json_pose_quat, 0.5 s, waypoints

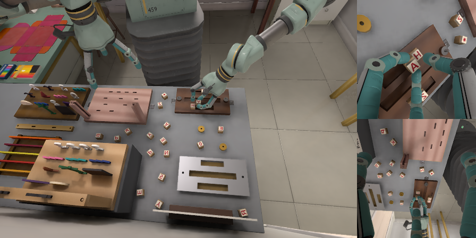R 380 -200 280, 0 0 -100, -77 64 0, 142, tips 0 -82 147, 71 41 147, -71 41 147. L 417 71 61, -1 -55 -83, -32 -79 53, 26, tips 0 21 146, 18 -11 147, -18 -11 146. Base. Camera 812 -42 640, -49 3 -87, 18 98 -7
{"right": {"position": [0.380, -0.200, 0.280], "rotation": [0.000, -0.422, 0.907, 0.002], "gripper": 0.142, "thumb": [0.000, -0.082, 0.147], "index": [0.071, 0.041, 0.147], "middle": [-0.071, 0.041, 0.147]}, "left": {"position": [0.417, 0.071, 0.061], "rotation": [0.287, 0.944, -0.155, 0.040], "gripper": 0.026, "thumb": [0.000, 0.021, 0.146], "index": [0.018, -0.011, 0.147], "middle": [-0.018, -0.011, 0.146]}, "base": [0.000, 0.000, 0.000]}

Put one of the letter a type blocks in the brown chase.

{"right": {"position": [0.380, -0.201, 0.280]}, "left": {"position": [0.416, 0.070, 0.043], "rotation": [0.285, 0.945, -0.155, 0.043], "gripper": 0.011, "index": [0.015, -0.010, 0.145], "middle": [-0.014, -0.010, 0.145]}}
